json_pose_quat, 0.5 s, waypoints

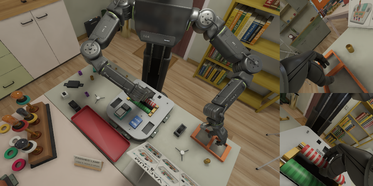R 360 11 80, 0 0 -100, -91 41 0, 23, tips 12 20 104, 20 55 105, 5 55 106, -8 35 47, -18 35 43. L 498 427 60, 0 0 -100, -48 -88 0, 32, tips 13 -17 104, 20 -61 105, 5 -61 105, -8 -34 56, -18 -33 50. Base. Camera 835 73 813, -56 -12 -82, -26 96 4
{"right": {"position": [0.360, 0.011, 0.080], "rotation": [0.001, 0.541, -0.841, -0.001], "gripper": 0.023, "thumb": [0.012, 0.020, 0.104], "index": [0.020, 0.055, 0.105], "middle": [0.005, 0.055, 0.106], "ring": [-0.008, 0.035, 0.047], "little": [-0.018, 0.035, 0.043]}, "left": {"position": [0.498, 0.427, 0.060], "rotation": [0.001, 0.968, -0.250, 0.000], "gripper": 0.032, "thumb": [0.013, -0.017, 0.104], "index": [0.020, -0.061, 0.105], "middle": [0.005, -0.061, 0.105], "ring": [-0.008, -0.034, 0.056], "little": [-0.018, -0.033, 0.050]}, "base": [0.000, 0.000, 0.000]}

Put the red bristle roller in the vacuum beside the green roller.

{"right": {"position": [0.359, 0.009, 0.077], "rotation": [-0.005, 0.546, -0.838, -0.004], "gripper": 0.008, "thumb": [0.013, 0.037, 0.100], "index": [0.019, 0.047, 0.102], "middle": [0.005, 0.046, 0.102], "ring": [-0.008, 0.036, 0.047], "little": [-0.018, 0.036, 0.043]}, "left": {"position": [0.498, 0.426, 0.060], "thumb": [0.013, -0.016, 0.104]}}
